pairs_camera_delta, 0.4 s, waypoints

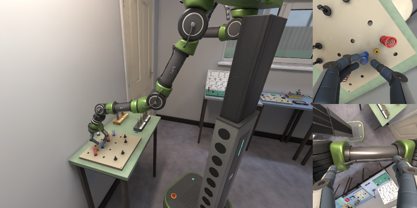R 401 -566 958, -2 90 43, -63 -35 70, 126, tips 0 -75 146, 12 74 147, -12 74 147. L -367 247 959, 8 88 47, -90 27 -34, 25, tips 0 22 146, 12 -20 146, -12 -20 147. Base. Camera 1537, 2 -90 -43

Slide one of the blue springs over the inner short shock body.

R: position x=+0 y=+0 z=+0 | L: position x=+1 y=+13 z=+6 rotation rx=+0.0 ry=+0.1 rz=+0.1 grip=-14 thumb thumb_x=+0 thumb_y=-8 thumb_z=+0 index index_x=+0 index_y=+6 index_z=+0 middle middle_x=+0 middle_y=+8 middle_z=+0 | base forward=+0 left=+0 turn_left=+0.0
